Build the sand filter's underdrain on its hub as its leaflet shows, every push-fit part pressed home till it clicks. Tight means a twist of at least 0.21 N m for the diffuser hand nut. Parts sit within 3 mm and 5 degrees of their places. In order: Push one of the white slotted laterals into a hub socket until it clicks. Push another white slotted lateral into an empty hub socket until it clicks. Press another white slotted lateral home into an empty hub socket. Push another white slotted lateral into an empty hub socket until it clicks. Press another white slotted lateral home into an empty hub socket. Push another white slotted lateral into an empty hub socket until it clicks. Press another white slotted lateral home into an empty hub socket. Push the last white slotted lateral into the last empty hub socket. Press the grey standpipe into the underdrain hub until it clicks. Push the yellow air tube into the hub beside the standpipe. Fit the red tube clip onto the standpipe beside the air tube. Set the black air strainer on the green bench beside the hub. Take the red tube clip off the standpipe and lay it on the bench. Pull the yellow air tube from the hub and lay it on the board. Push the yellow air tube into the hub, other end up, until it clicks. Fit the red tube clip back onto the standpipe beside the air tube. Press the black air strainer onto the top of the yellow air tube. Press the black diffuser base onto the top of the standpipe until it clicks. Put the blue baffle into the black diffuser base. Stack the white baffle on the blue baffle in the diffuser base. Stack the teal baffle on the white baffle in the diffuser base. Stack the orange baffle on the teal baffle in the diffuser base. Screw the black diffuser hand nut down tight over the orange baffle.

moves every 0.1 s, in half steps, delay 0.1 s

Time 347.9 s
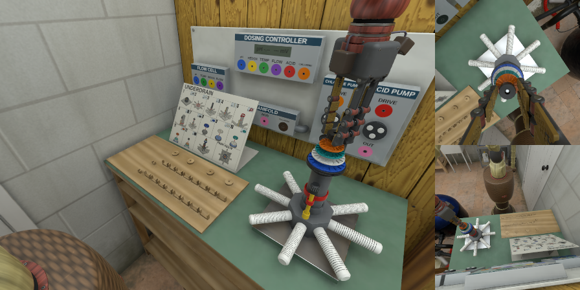C534 R563555352499600499524500403038e475450307

hold
R496498498
hold
R496496498
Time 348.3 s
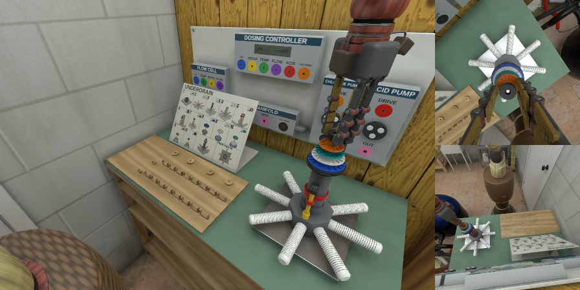C534 R563555352498600499525500403035e475450307

hold
hold
hold
hold
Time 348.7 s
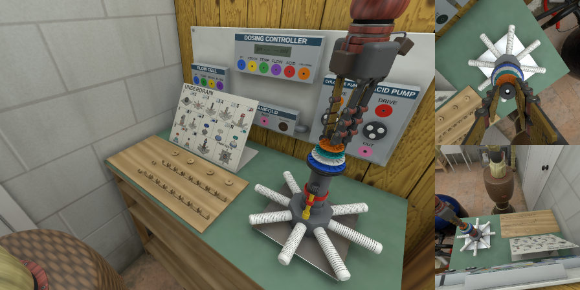C534 R563555352498600499524500403028e475450307

hold
R496500498
R496506498
R496510498501526498500
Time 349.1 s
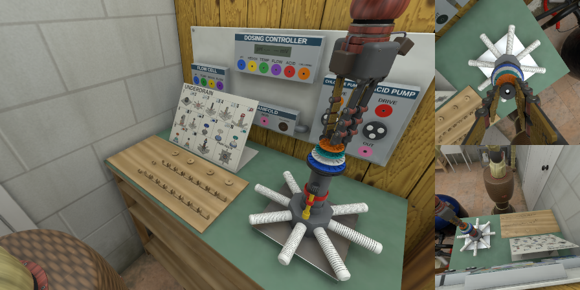C534 R563555352499600499524500403028e475450307

R496512498500570500500
R496512498500604500500
R496512498500618500500
R496512498500622500500
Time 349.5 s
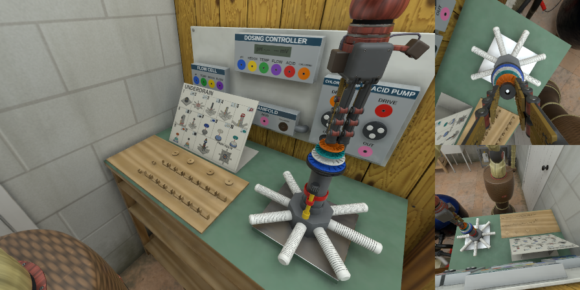C534 R563555352499600500465499406028e475451307

R496512498500622500500
R496512498500620500500
R495512497500620500500
R495512497500622500500
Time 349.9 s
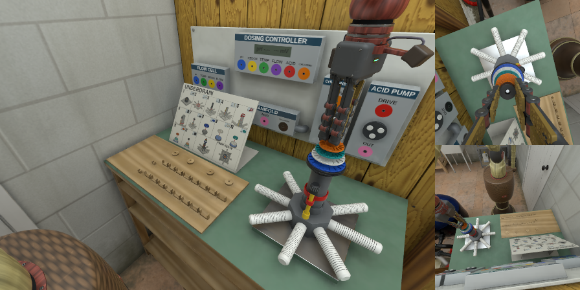C534 R563555352499600500407499463028e476451307

R496512496500622500500
R496512496500622500500
R495512497500620500500
R495512497500620500500
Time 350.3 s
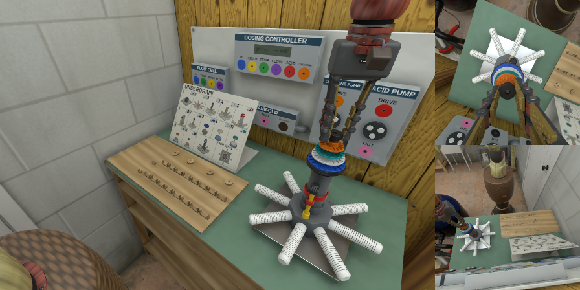C534 R563556352499600500410499544028e476451307

R495512497500620500500
R493512496500622500500
R493512496500622500500
R493512496499622502500
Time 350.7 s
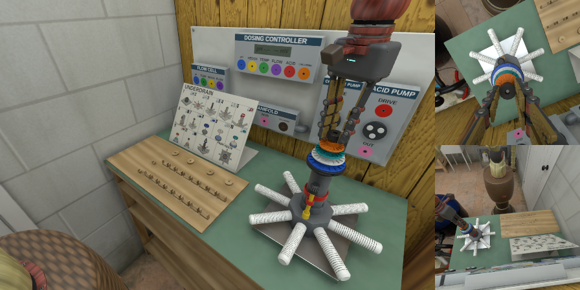C534 R563556352499600500473500596028e475450307

R493512496499620502500
R492512498499620502500
R492512498499622502500
R494512499499622502500
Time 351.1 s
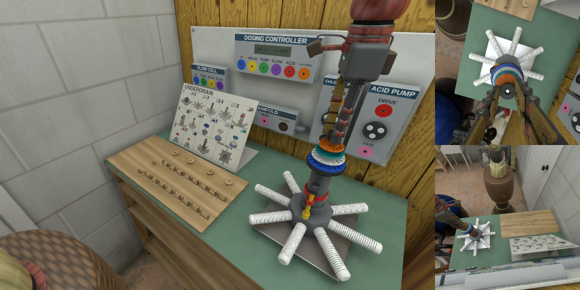C534 R563556352499600500553500585028e475450307

R494512499499622502500
R494512499499620502500
R494512499499620502500
R494512499501620503500
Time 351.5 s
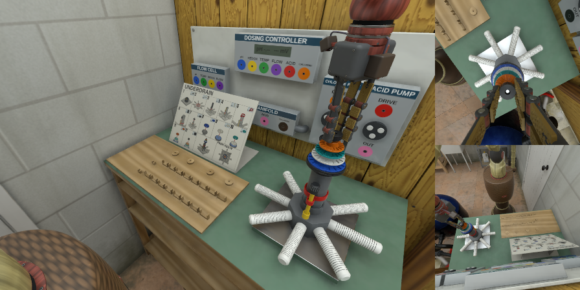C534 R563556352499600500598501518028e476451307

R494512499501622503500
R494512499499622502500
R496512500499622502500
R496508500499596502500
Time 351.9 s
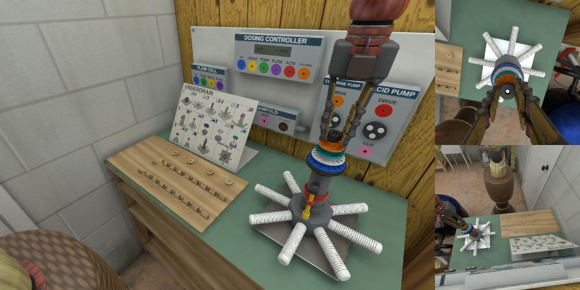C534 R563556352499600500579500439028e476451307

R496504500500552500500
R496502500
hold
hold
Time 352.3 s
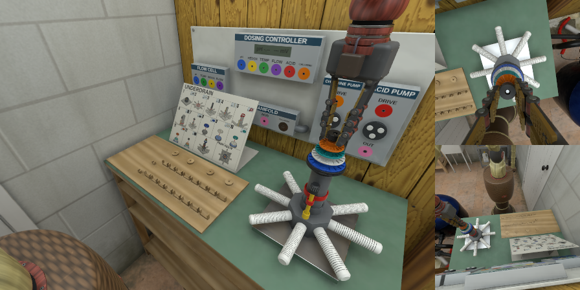C534 R563556352499600499564500423028e475450307

R496502500502500501510
hold
hold
hold
hold
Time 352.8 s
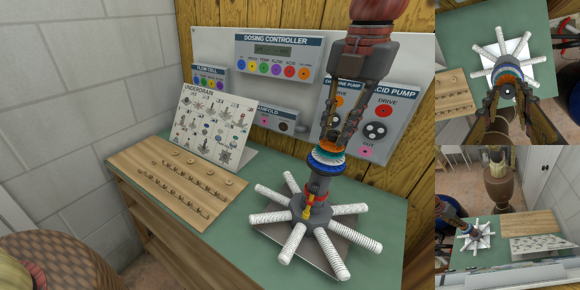C534 R563556352499600500564500423028e475450307

hold
hold
hold
R496492496500476500500
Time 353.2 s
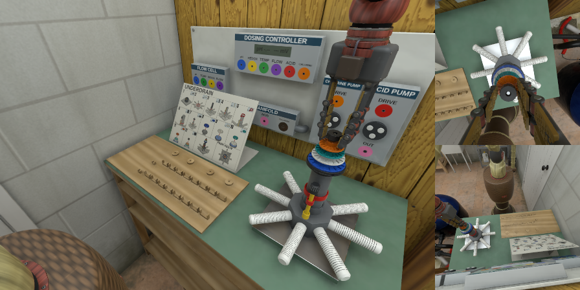C534 R563557352499600500564501423038e475450307

R496490498500432500500
R498490499500396500500
R498494499500382500500
R496496498500380500500
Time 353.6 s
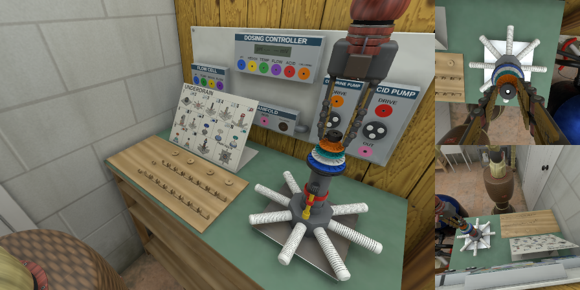C534 R563555352498600500593501463038e475450307

R496498498501380498500
R496496498501380498500
R496496498500380500500
R496496498500380500500
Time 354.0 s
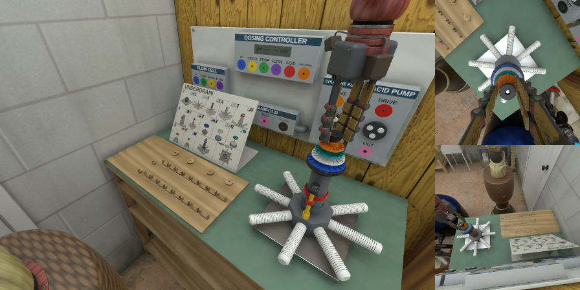C534 R563556352499600500590501544038e475450307

R498498499500382500500
R496496498500382500500
R496494498500380500500
R496496498502380501500
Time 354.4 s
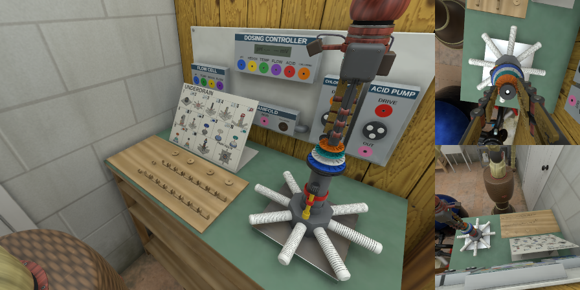C534 R563556352499600500528501596038e475450307

R498496499502380501500
R498496499500380500500
R498496499501380498500
R496498500501382498500
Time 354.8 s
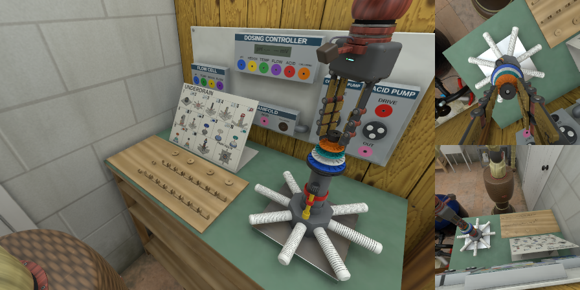C534 R563555352498600500447499585038e475450307

R496496500500382500500
R496496498500380500500
R498496499500380500500
R498498499501380498500
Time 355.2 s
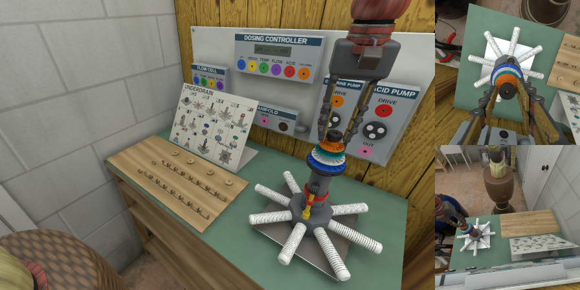C534 R563556352498600500402498518038e475450307

R496496500501380498500
R496496500500380500500
R496496500500382500500
R496496498500382500500
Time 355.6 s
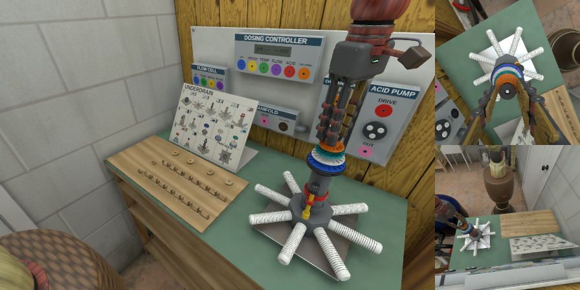C534 R563556352498600499421498439038e475450307

R496496498503380499500
R496496498503380499500
R496496498500380500500
R496496498500406500500
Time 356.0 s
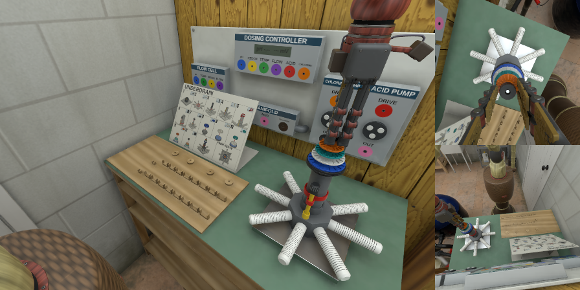C534 R563556352499600500492500400038e475450307

R497496501500450500500
hold
R496496498
hold
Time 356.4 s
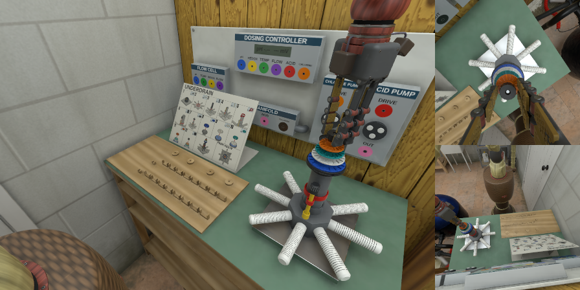C534 R563556352498600500524500403038e475450307

R496496498500500500482
hold
hold
hold
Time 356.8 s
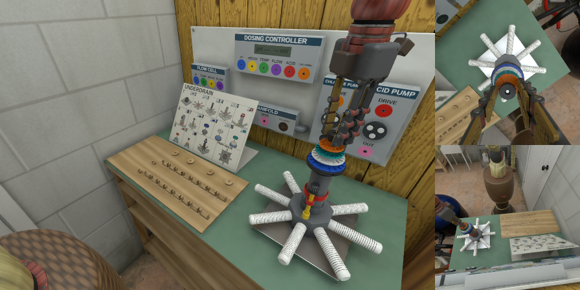C534 R563556352498600500524500403036e475450307

hold
hold
hold
hold
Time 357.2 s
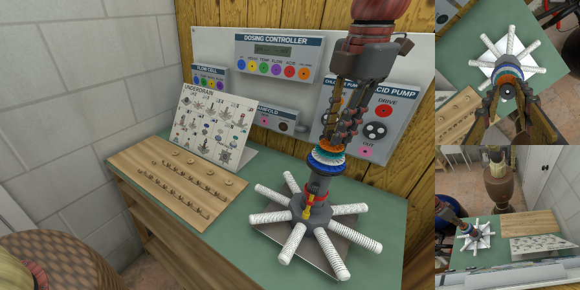C534 R563556352498600500524500403028e475450307

hold
hold
hold
R496504498
R495510497501508498500
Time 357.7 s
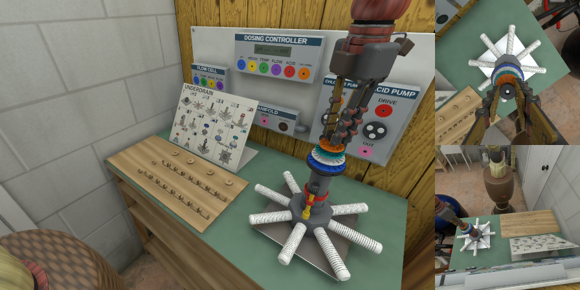C534 R563556352498600500524500403028e475450307

R495512497500546500500
R496512498500590500500
R496512498499616502500
R496512498499620502500
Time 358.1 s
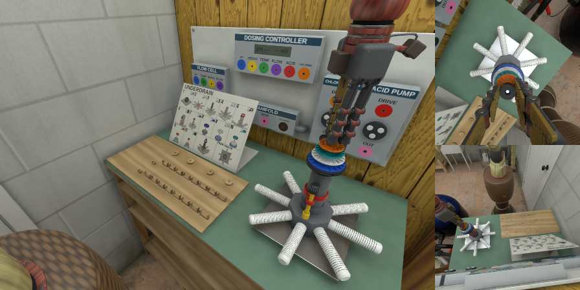C534 R563556352499600500474500403028e476451307

R495512497499620502500
R495512497499620502500
R495512497500622500500
R495512497500622500500
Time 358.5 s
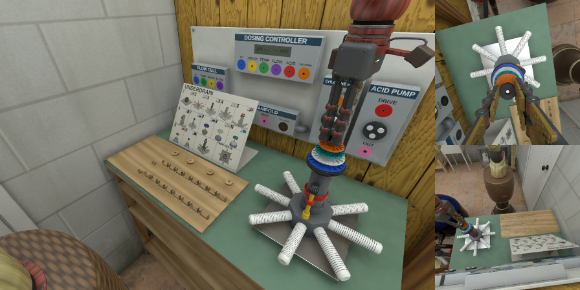C534 R563556352499600500411499454028e476451307

R495512497499622502500
R495512497499620502500
R495512497499620502500
R495512497500620500500
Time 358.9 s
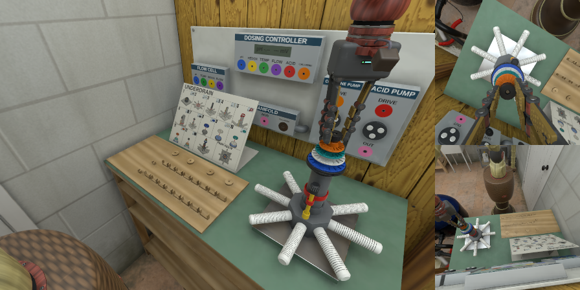C534 R563556352499600500406499535028e476451307

R495512497499622502500
R495512497499622502500
R495512497499622502500
R495512497499620502500
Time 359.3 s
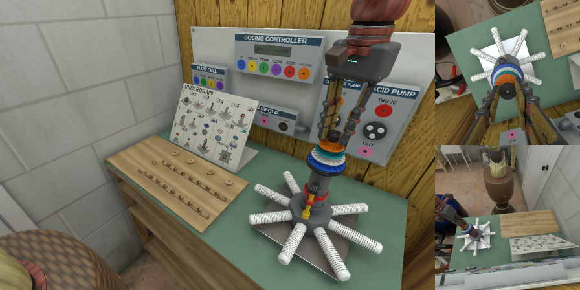C534 R563556352499600500463500593028e476451307

R495512497499620502500
R495512497499622502500
R494512499499622502500
R494512499499620502500
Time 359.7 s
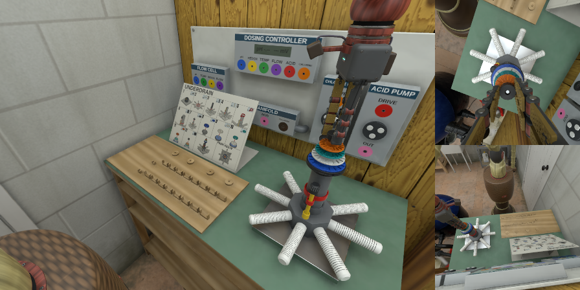C534 R563556352499600500544500590028e476451307

R494512499499620502500
R494512499499622502500
R494512499499622502500
R494512499499620502500
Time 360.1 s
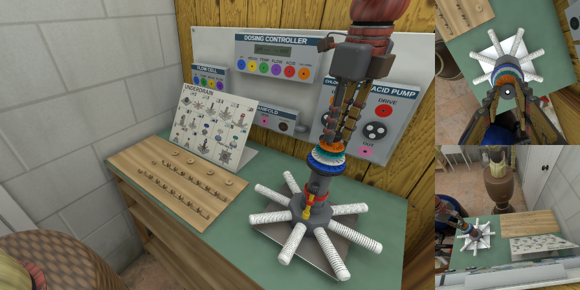C534 R563556352499600500596501528028e476451307

R494512499499620502500
R494512499499622502500
R494512499499622502500
R495510497499614502500
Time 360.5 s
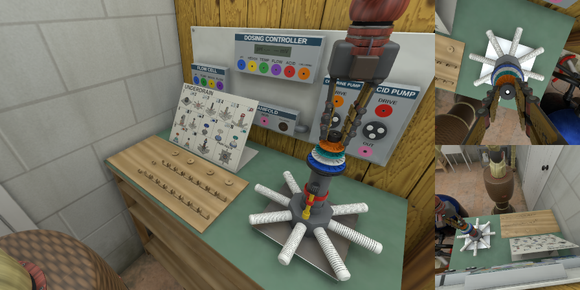C534 R563556352499600500585501447028e476451307

R496506498500574500500
R496504498500532500500
R496502498
hold
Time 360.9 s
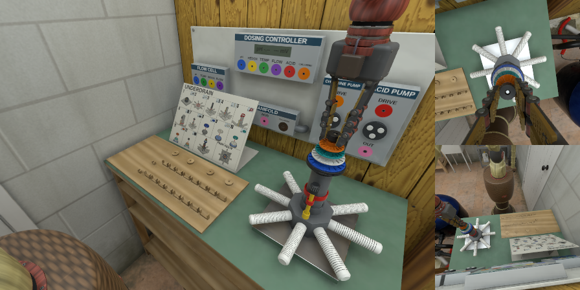C534 R563556352499600500563500423028e475451307

hold
R496502498500500500510
hold
hold
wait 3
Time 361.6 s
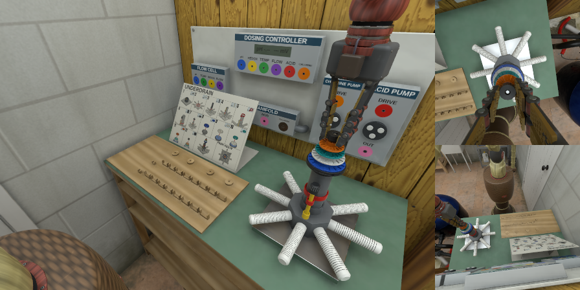C534 R563557352499600500563500423032e476451307

hold
R494494499
R494494499500476500500
R496492500500434500500
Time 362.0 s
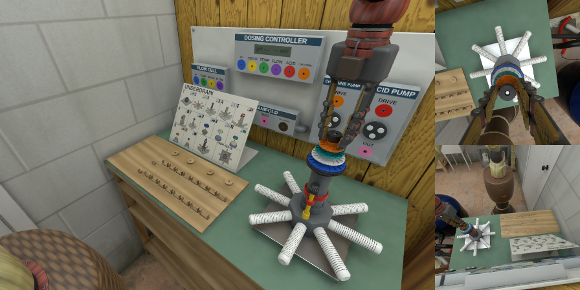C534 R563557352499600500564500423038e475450307

R498490499502400501500
R498492499502388501500
R497494496500388500500
R496496498501388498500
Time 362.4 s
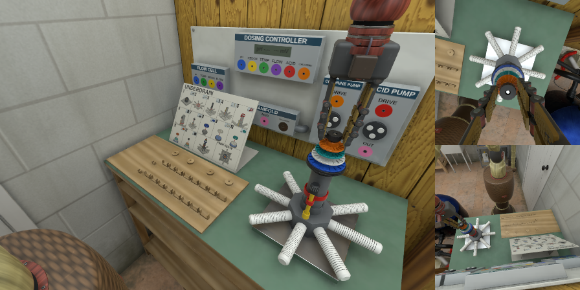C534 R563556352498600500598502480038e475450307

R496496498501386498500
R496496498500386500500
R496496498500386500500
R498496499500386500500
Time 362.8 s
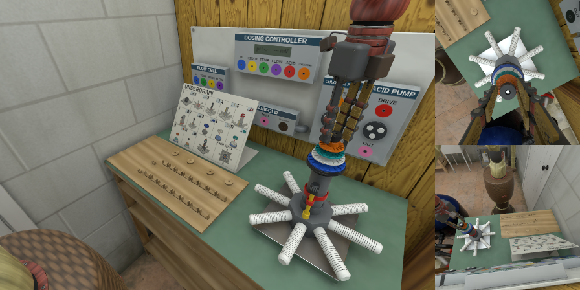C534 R563556352499600500583501556038e475450307

R496498498500386500500
R496496498500386500500
R496496498500388500500
R498496499500388500500
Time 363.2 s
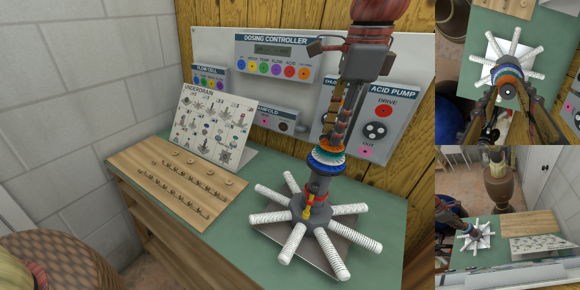C534 R563556352499600500518501598038e475450307

R498496499500386500500
R496496500502386501500
R496496500502386501500
R496498498501386498500
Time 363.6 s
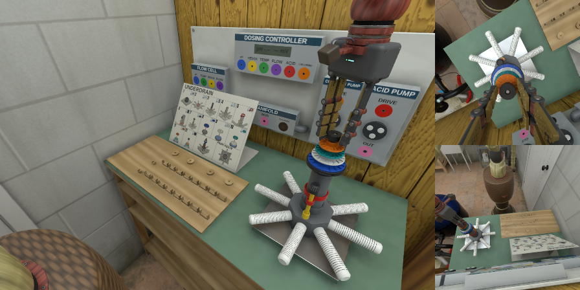C534 R563556352498600500443499582038e475450307

R498498499501386498500
R496496498500388500500
R498494499500412500500
R498496499500452500500
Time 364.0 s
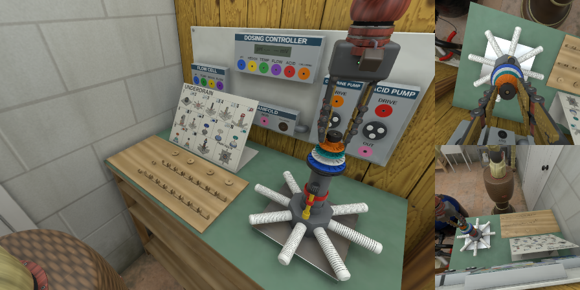C534 R563556352498600500402498518038e475450307

hold
hold
hold
R496496500501500498483
hold
